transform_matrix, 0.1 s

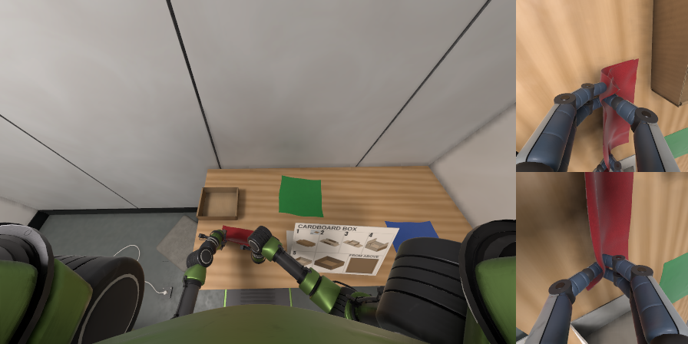R 278 -15 50, 37 -7 -93, 91 -16 37, 0, tips 0 -6 146, 12 5 147, -12 6 147. L 311 175 50, 22 -9 -97, 91 -33 24, 0, tips 0 8 145, 12 -2 147, -12 -2 147. Base. Camera 102 0 971, 56 0 -83, -1 -100 0
right matrix: 0.173 0.914 0.366 0.278 0.985 -0.157 -0.074 -0.015 -0.011 0.373 -0.928 0.050; gripper: 0.000; thumb: 0.000 -0.006 0.146; index: 0.012 0.005 0.147; middle: -0.012 0.006 0.147
left matrix: 0.344 0.911 0.225 0.311 0.939 -0.334 -0.085 0.175 -0.003 0.241 -0.971 0.050; gripper: 0.000; thumb: 0.000 0.008 0.145; index: 0.012 -0.002 0.147; middle: -0.012 -0.002 0.147
base: 0.000 0.000 0.000

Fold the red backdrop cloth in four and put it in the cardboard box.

right matrix: 0.175 0.914 0.366 0.260 0.984 -0.159 -0.074 -0.013 -0.010 0.373 -0.928 0.034; gripper: 0.001; thumb: 0.000 0.018 0.132; index: 0.012 -0.014 0.137; middle: -0.012 -0.014 0.137
left matrix: 0.348 0.911 0.223 0.293 0.937 -0.338 -0.085 0.179 -0.002 0.238 -0.971 0.034; thumb: 0.000 -0.015 0.132; index: 0.012 0.017 0.136; middle: -0.012 0.016 0.136
